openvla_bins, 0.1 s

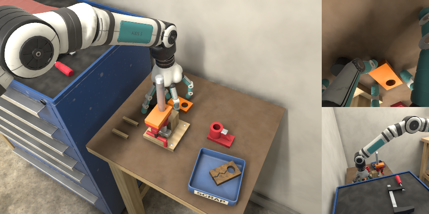R 32 -36 955, 12 68 73, 80 36 -47, 70, tips 0 -6 146, 102 -33 137, 37 50 147, -36 49 147, -102 -33 137. Base. Camera 1504, -5 -65 -76

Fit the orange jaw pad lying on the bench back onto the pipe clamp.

128 129 128 128 128 128 114 128 128 128 128 128 128 128 128 128 128 128 128 128 128 128 128 128 128
